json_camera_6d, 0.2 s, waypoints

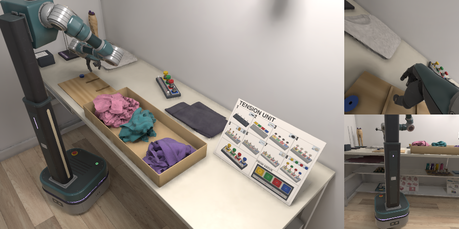R -524 -311 1973, 0 80 60, 82 -35 46, 27, tips 15 17 124, 15 76 126, 6 43 74, -10 40 66, -21 39 60. Base. Camera 1827, 0 -80 -60
{"arm": {"position": [-0.524, -0.311, 1.973], "rotation": [-0.578, -0.484, 0.657, 0.816, -0.347, 0.462], "gripper": 0.027, "thumb": [0.015, 0.017, 0.124], "index": [0.015, 0.076, 0.126], "middle": [0.006, 0.043, 0.074], "ring": [-0.010, 0.040, 0.066], "little": [-0.021, 0.039, 0.060]}, "base": [0.000, 0.000, 0.000]}

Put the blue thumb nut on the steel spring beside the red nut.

{"arm": {"position": [-0.577, -0.311, 1.990], "rotation": [-0.656, -0.449, 0.606, 0.755, -0.390, 0.528], "gripper": 0.028, "thumb": [0.015, 0.018, 0.124], "index": [0.015, 0.075, 0.126], "middle": [0.006, 0.043, 0.074], "ring": [-0.010, 0.040, 0.066], "little": [-0.021, 0.039, 0.059]}, "base": [0.000, 0.000, 0.000]}
